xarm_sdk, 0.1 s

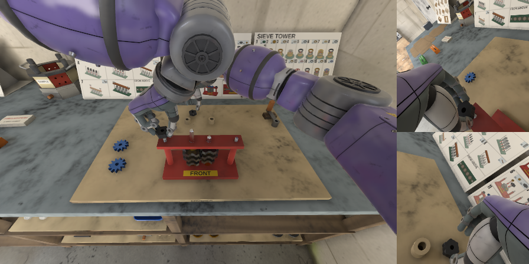R 684 22 71, 0 0 -100, 75 66 0, 41, tips 15 19 124, 23 75 126, 6 75 125, -10 40 66. L 427 85 172, 2 -2 -100, -33 -95 1, 24, tips 14 -28 124, 23 -67 125, 6 -67 125, -10 -43 55. Base. Head 0 45. Camera 187 0 407, 71 0 -71, 0 -100 0
right.set_servo_cartesian([684.1, 22.2, 70.7, -179.9, -0.1, 131.3])
right.set_gripper_position(359)
right.move_thumb(14.6, 19.1, 124.4)
right.move_index(23.5, 74.6, 125.7)
right.move_middle(6.2, 74.7, 125.3)
right.move_ring(-9.9, 40.4, 65.8)
left.set_servo_cartesian([426.8, 85.5, 172.5, 179.5, -1.4, -19.0])
left.set_gripper_position(209)
left.move_thumb(13.7, -28.3, 123.6)
left.move_index(23.4, -66.7, 124.8)
left.move_middle(6.3, -67.3, 124.6)
left.move_ring(-9.9, -42.8, 55.3)
base.move(0.0, 0.0, 0.0)
head.move(0.0, 45.1)

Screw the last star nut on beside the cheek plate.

right.set_servo_cartesian([684.0, 22.3, 70.8, -179.9, -0.1, 131.3])
right.set_gripper_position(362)
right.move_thumb(14.7, 18.8, 124.4)
right.move_index(23.5, 74.8, 125.7)
right.move_middle(6.2, 74.8, 125.3)
right.move_ring(-9.9, 40.4, 65.1)
left.set_servo_cartesian([427.2, 85.8, 169.2, 179.4, -1.4, -19.1])
left.set_gripper_position(80)
left.move_thumb(16.1, -53.3, 114.7)
left.move_index(21.7, -53.6, 120.9)
left.move_middle(5.5, -55.4, 120.1)
left.move_ring(-9.9, -42.0, 55.8)
base.move(0.0, -0.1, 0.0)
